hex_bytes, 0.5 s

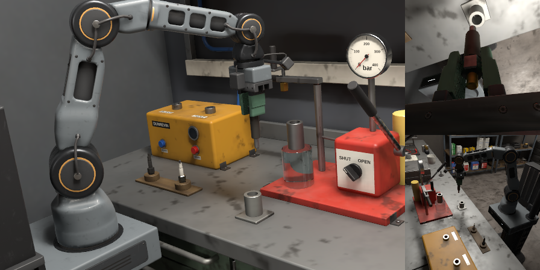R 85 299 1247, 0 100 -1, 54 0 -84, 22. Camera 561, -3 27 96, 99 11 0

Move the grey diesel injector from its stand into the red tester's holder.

CF26C766A809801B07FFF
